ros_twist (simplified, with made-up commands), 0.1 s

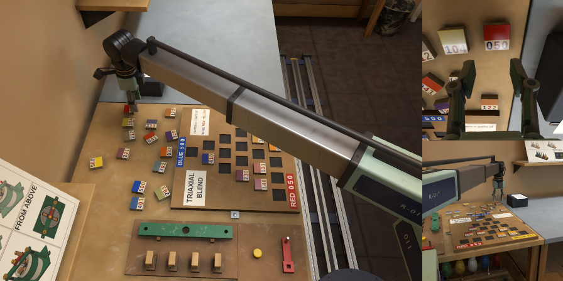R 875 -542 53, -1 0 -100, 5 -100 0, 46. Base. Camera 595 210 842, 2 -60 -80, -100 -3 0

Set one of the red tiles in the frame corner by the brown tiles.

twist: {linear: {x: 0.024, y: -0.010, z: -0.002}, angular: {x: 0.00, y: 0.00, z: 0.00}}
gripper: {position: 0.046}
cmd_vel: {linear: {x: 0.000, y: 0.000}, angular: {z: 0.00}}
